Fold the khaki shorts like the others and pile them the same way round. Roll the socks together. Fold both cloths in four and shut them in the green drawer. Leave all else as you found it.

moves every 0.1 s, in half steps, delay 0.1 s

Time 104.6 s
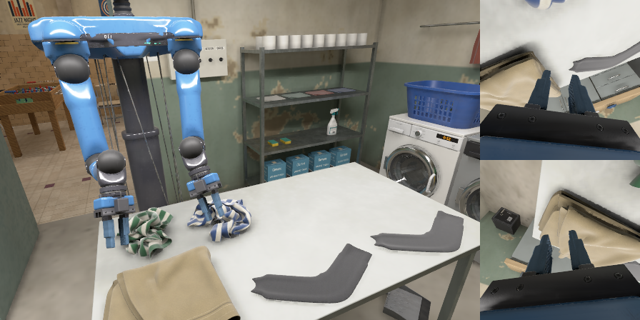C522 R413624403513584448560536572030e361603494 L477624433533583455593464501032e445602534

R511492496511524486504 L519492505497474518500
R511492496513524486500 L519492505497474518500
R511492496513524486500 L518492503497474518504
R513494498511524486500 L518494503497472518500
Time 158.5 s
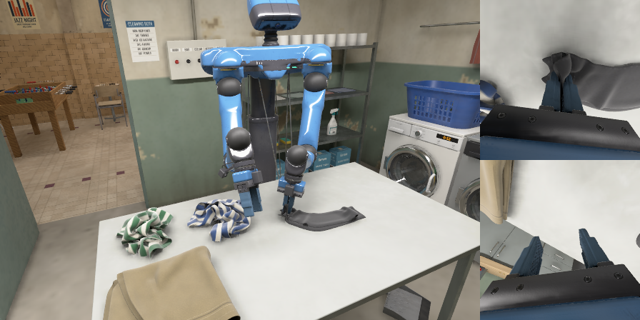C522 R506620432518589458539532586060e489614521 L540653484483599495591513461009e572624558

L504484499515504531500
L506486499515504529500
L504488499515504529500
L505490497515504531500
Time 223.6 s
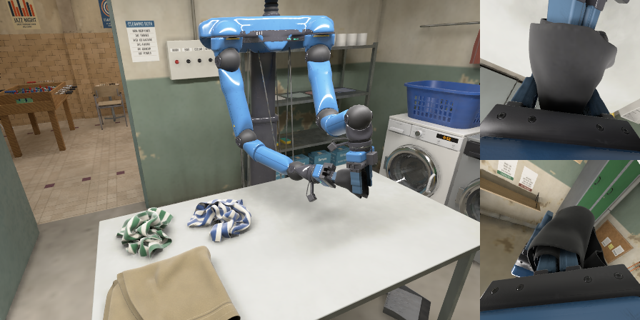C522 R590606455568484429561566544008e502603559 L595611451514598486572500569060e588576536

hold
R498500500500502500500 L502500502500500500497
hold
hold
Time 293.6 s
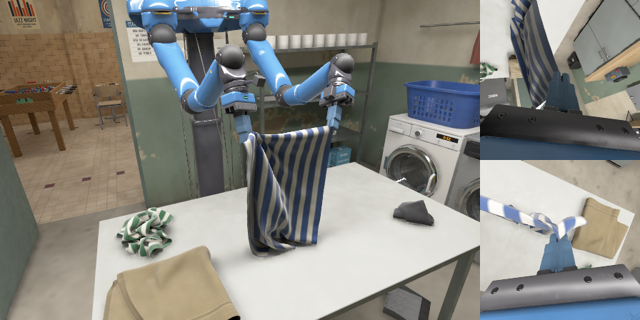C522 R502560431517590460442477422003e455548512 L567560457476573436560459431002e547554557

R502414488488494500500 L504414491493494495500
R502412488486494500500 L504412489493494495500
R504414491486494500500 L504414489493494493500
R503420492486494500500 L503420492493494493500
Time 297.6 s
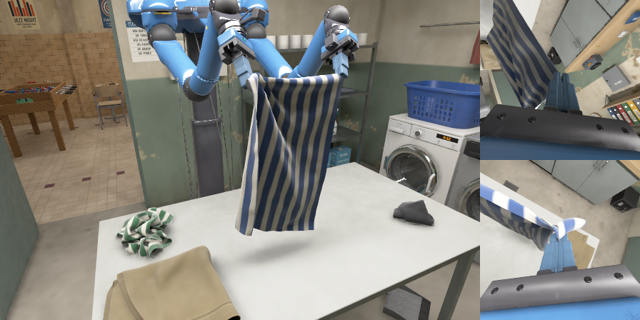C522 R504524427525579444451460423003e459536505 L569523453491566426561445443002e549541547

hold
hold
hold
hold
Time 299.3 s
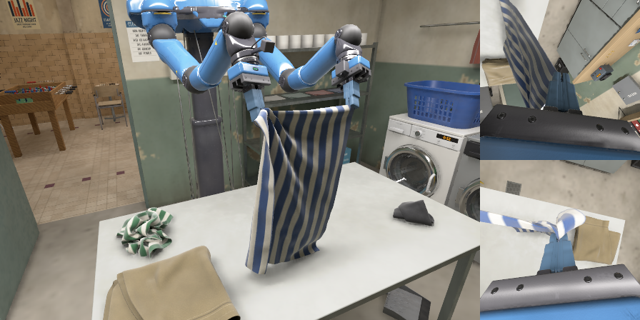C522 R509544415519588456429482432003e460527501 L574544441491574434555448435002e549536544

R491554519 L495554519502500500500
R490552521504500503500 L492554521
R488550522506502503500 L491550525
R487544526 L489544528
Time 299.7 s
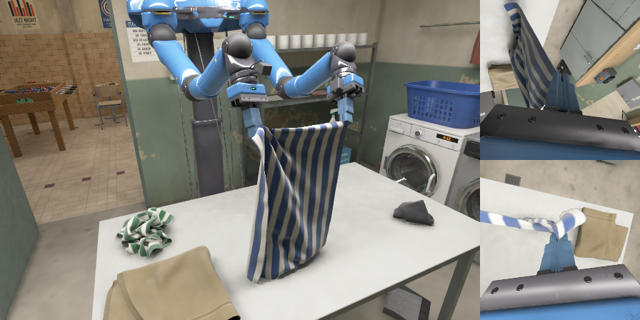C522 R508556419518590459429483431003e458535505 L572555445491575434555449434002e547544548

R484540532502500500500 L488540532
R482538535502500500500 L485538536
R481538539504500501500 L483538540
R480536541 L482538544
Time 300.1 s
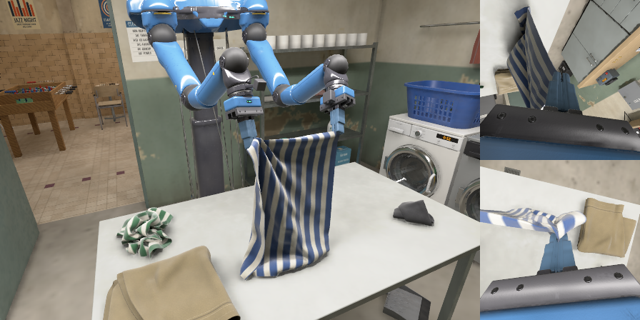C522 R504565426518591461429484431003e456544509 L569564452491575434555449434002e544553555

R480536543502502502500 L482536545498500500500
R480536545504502503500 L482534545
R478534545 L482534545
R478534543502500500500 L482534545500498498500
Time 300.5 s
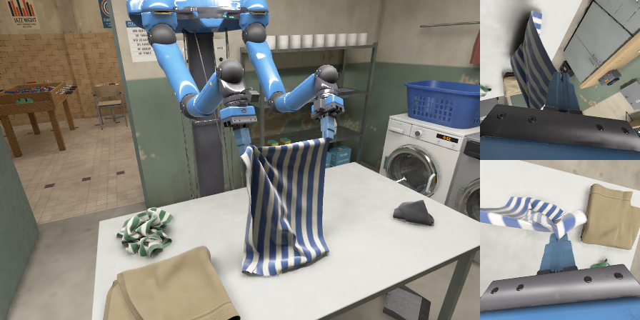C522 R500573436516591463429485431003e452554516 L565572461491574433555448435002e539563564

R478536543504500503500 L482536545
R478536543504500503500 L480536543
R477538547504500503500 L482538545
R477540549504498503500 L481540549498500500500
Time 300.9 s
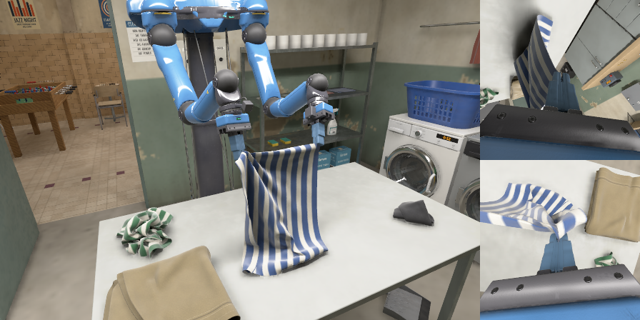C522 R496581445516592465430486430003e448562524 L561580471492574433555448435002e535570573

R477540551504498503500 L478540553
R476538553504500503500 L478540553
R477538551504500503500 L479538551
R477536547504498503500 L479536549
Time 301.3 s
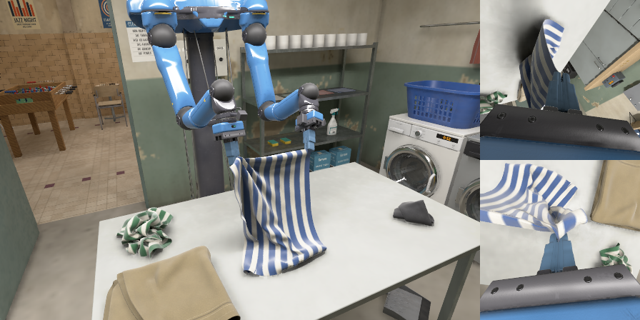C522 R491590456514593467431486429003e443570533 L556589482492574433555447435002e529577586

R478534541504498503500 L482534544
R481530537504500503500 L485530538
R486524532504500503500 L488524532498498498500
R490518525504500503500 L491518525
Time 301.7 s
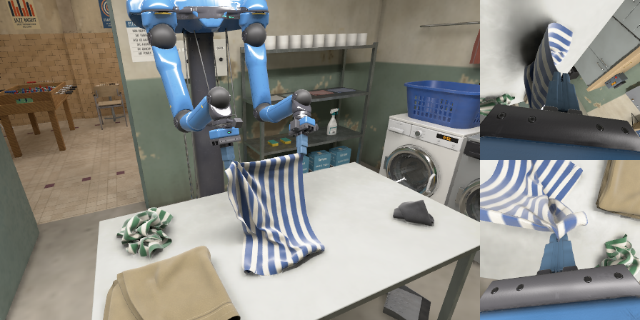C522 R487597465513594470432487428003e438575541 L552596490492573432555447436002e524581596

R494510513 L495510515
R495504505502500500500
hold
hold
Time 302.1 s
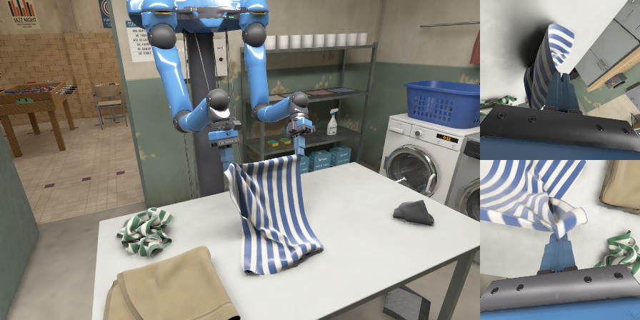C522 R486599468513595472432487428003e436576543 L551598493492573432555446436002e522582601

hold
R500498500
hold
hold
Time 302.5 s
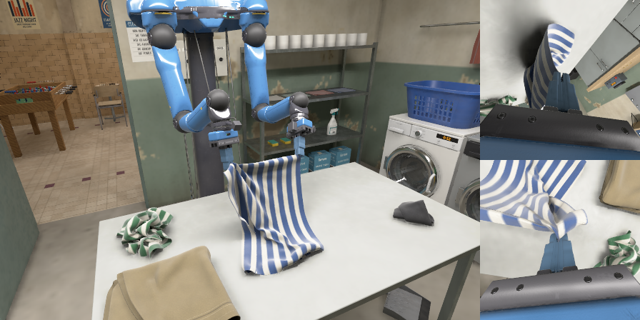C522 R486599467513595472432487428003e436576543 L551598493492573432555446436002e522582601

hold
hold
hold
hold
hold
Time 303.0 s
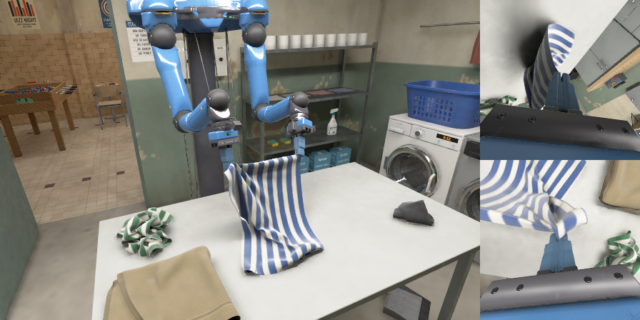C522 R486599467513595472432487428003e436576543 L551598493492573432555446436002e522582601

R494510513502498502500 L496508513502500498500
R487522526504498503500 L489520527
R484528534504498503500 L486528534503500496500
R481530539504496503500 L483532540503500494500
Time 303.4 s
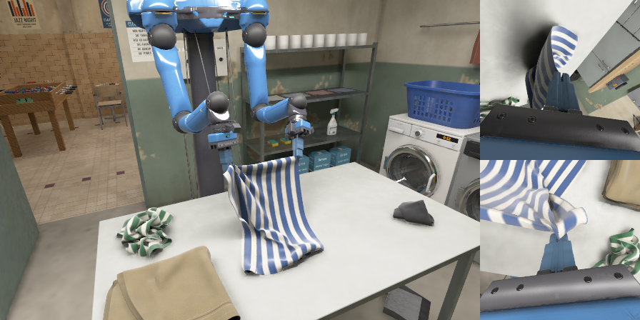C522 R485602471512596473433488427003e435577545 L549601496493574433555447435002e520582603

R480534545506496503500 L482536545503500496500
R479540547506496503500 L479538547503500496500
R477542547504498503500 L479540547505500497500
R477542547504498503500 L479542549505500497500
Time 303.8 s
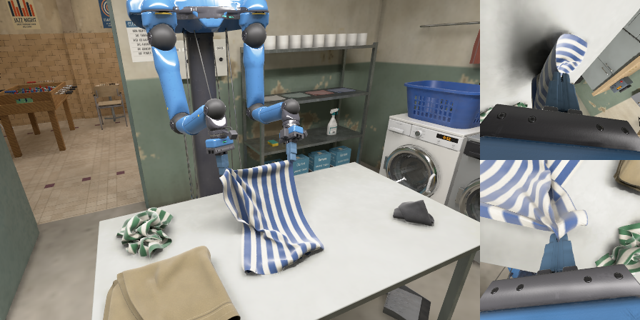C522 R480610480510597477436489424003e430580553 L545610506495576435553447434002e515583613

R477540547506496503500 L479542549503500496500
R479540547506496503500 L479540547503500496500
R480540545506496503500 L482538544503500494500
R480538543505496505500 L482538542503500494500
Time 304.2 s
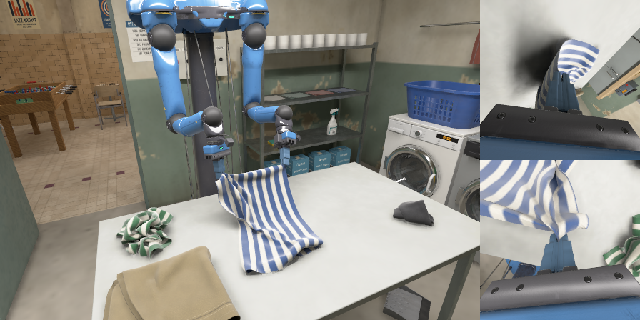C522 R476619491509598481438490422003e424582562 L541619516497577437552447432002e510583624

R480538541505494505500 L482536542505502497500
R480538541506494503500 L482536542505502497500
R482536542506496503500 L482538542503500496500
R482536542506496503500 L482538542503500496500
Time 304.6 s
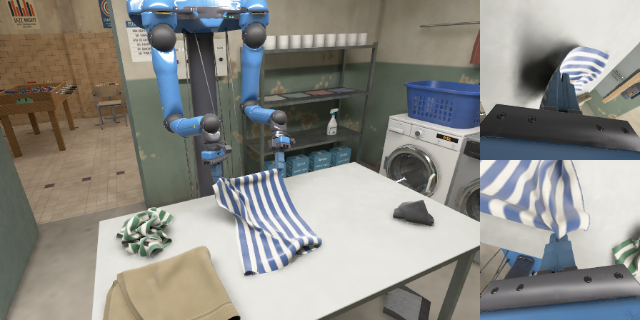C522 R472628500507599485441492420003e418583569 L537627525498579439549448430002e506581634

R480538541506494503500 L483536540505500497500
R481536539506494503500 L483536540505500497500
R483536540506494503500 L483536540503500496500
R480538541506494503500 L482538542503500496500
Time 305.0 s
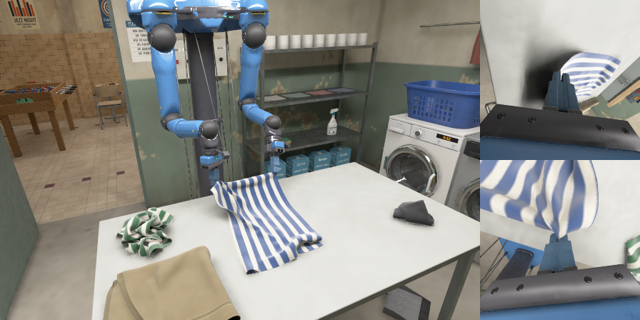C522 R468636509505599489445494417003e413583575 L533636534500581441548449429002e504579642

R480538543506494503500 L480538543505500497500
R480538545506494503500 L480538545505500497500
R479540547504494503500 L479540547505502497500
R479540547504494503500 L479540547505502497500
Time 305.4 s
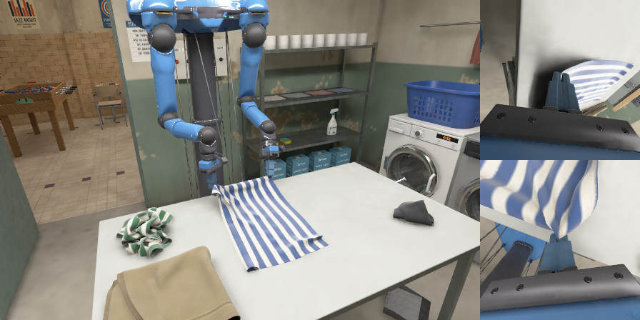C522 R463645519503600493449496414003e408583580 L528644544502583444547450427002e503576650

R480534541504494503500 L482534542505500495500
R484524532504494501500 L486526532505500497500
R493514517504496501500 L493514517
L497504506
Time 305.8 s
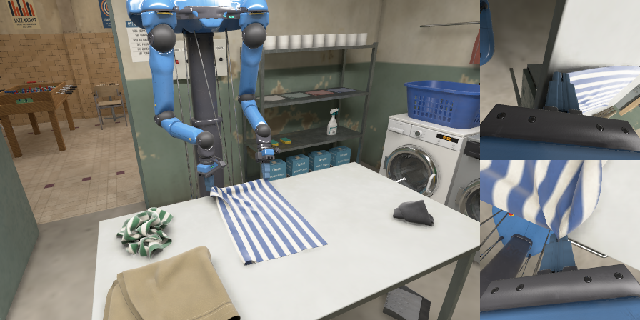C522 R460652527502600496453497412003e403581585 L525651552504584447545451425002e504573656

L500500500
hold
L500500500500500498500
L500500500
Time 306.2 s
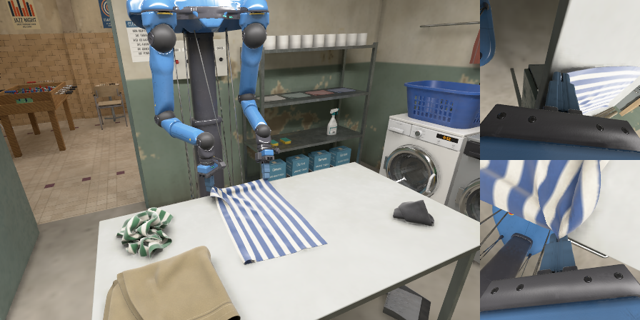C522 R460652527501600497453498412003e403581585 L525651552504585447545451425002e504573656

hold
hold
hold
R500500498
R504504491502500500500
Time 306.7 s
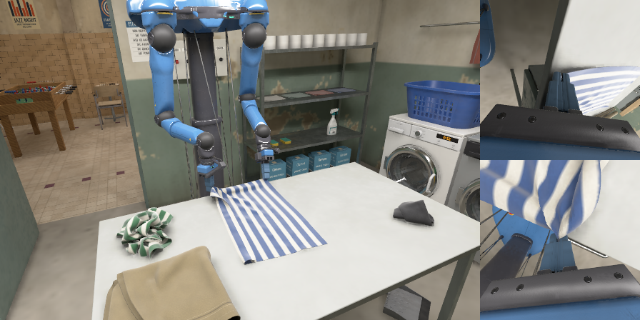C522 R460652527501600497453498412003e403581585 L525651552504585447545451425002e504573656

R509510483
R512514480502500502500
R512514478504500503500
R509512481
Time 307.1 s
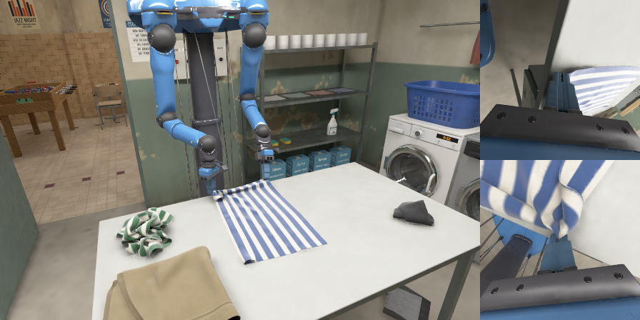C522 R462654523500600498453499412003e406582582 L525651552504585447545451425002e504573656

R506508487502500500510
R503504494502500500507
R498502498500500500515
hold
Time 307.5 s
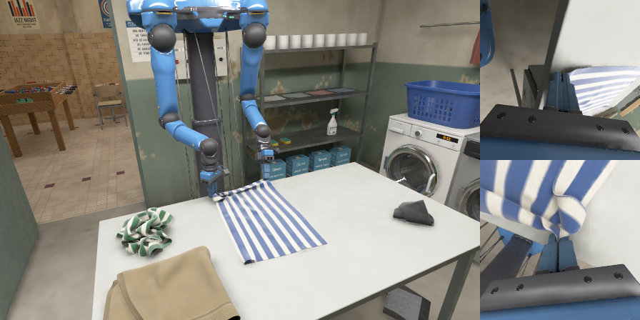C522 R463656521500600500453500412012e410583578 L525651552504585447545451425002e504573656

R498500500500500500517
R498498498
R498498498500500500510
R498496498
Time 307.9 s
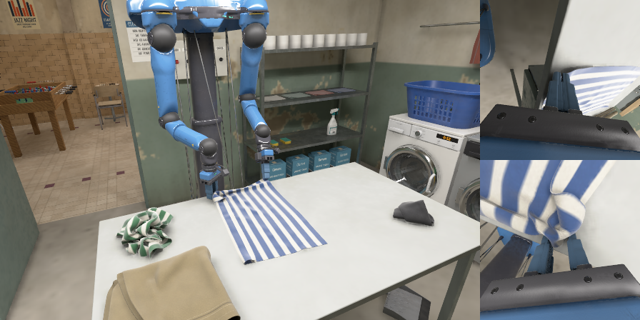C522 R462656520500600500453500412033e410583579 L525651552504585447545451425002e504573656

R498494498500498500500
R496486499500492500500
R494474499500486500504
R490462498500480500500
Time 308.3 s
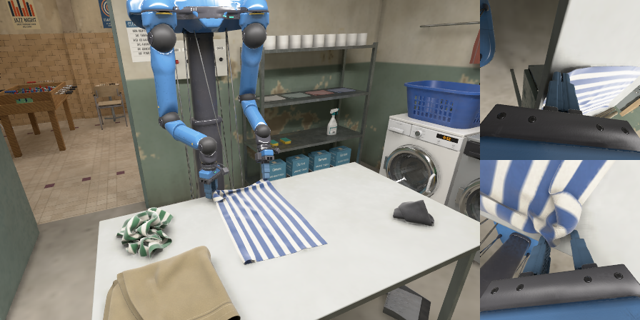C522 R462653520500600500457500410039e410583579 L525651552504585447545451425002e504573656

R489454496500478500500
R489456496500478500500
R490466498500476500500
R491476496500472500500
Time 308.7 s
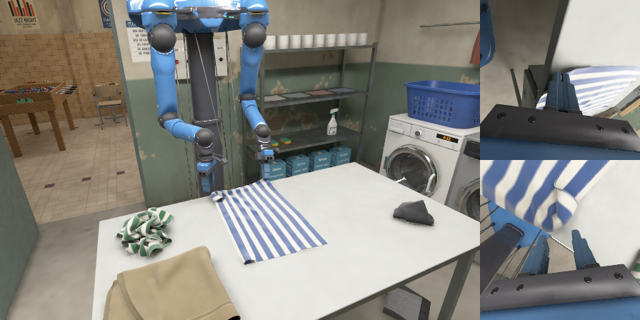C522 R459644519500600500472500404039e408583581 L525651552504585447545451425002e504573656

R491480494500468500503
R493482493500466502500
R493484493500466502500
R494486491500466500500
